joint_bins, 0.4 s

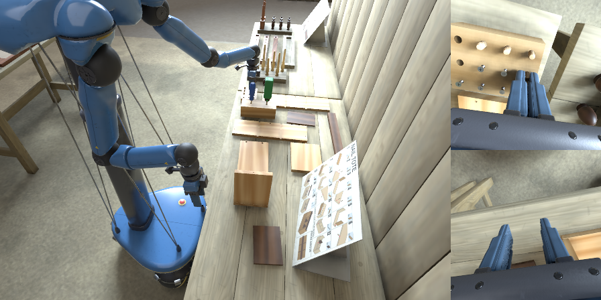R joints 6 -21 131 0 -103 -6, 324 -242 120, 12 -1 -99, 0 100 -1, 41. L joints 51 36 47 0 -84 -49, 430 650 57, 0 0 -100, -5 100 0, 6. Torso joints 717. Base. Camera 531 -864 993, -12 71 -69, 99 16 -1

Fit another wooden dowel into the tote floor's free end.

128 128 128 128 128 128 112 126 125 159 126 101 130 0 128 128 128 128
